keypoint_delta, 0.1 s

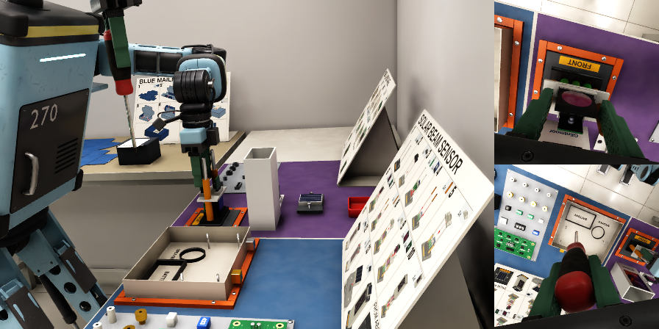R -200 27 751, 2 100 1, -40 0 91, 29. L -129 316 1028, 0 100 1, 19 -1 98, 54. Base. Camera 428, -2 28 96, 100 9 0

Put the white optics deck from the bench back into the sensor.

R500500500488500526511499474 L500487500
